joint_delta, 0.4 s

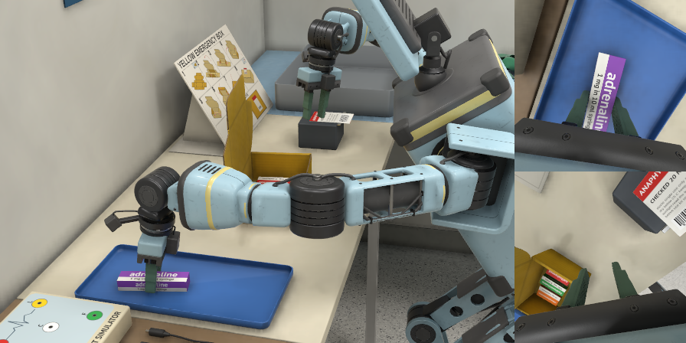R joints 153 58 -96 125 -71 89 -68, 422 -229 995, 14 9 -99, -69 -71 -16, 40. L joints 131 42 -103 59 -83 79 -159, 680 393 869, 16 0 -99, 8 -100 2, 37. Torso joints 319. Base. Camera 224 1590 1690, 17 -89 -42, -98 -17 -4

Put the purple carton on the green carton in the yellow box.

R500501500501500500500500 L518499505497502522498496
